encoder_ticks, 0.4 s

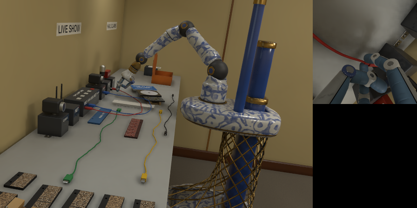R joints 48 50 34 97 -45 15 10, 635 -201 36, 50 0 -86, 86 0 50, 15, tips 0 28 102, 8 1 146, -9 3 146. Torso joints 528. Base. Camera 254 1697 508, 7 -96 -27, -99 -10 12
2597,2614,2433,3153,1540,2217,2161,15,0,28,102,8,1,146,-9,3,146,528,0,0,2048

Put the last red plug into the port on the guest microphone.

2598,2614,2434,3154,1541,2217,2160,22,0,28,102,-9,-4,137,20,-5,128,528,0,0,2048
